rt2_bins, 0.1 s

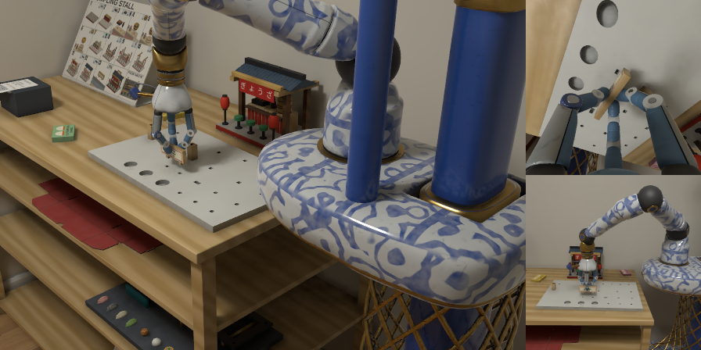R 510 93 73, 0 1 -100, -1 -100 -1, 10, tips 0 -15 147, 10 7 145, -10 6 145. Base. Camera -598 903 647, 64 -64 -43, -70 -72 1

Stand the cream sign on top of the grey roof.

0 128 121 143 128 128 128 255 128 128 128 128 128 128 128 128 128 128 128 128
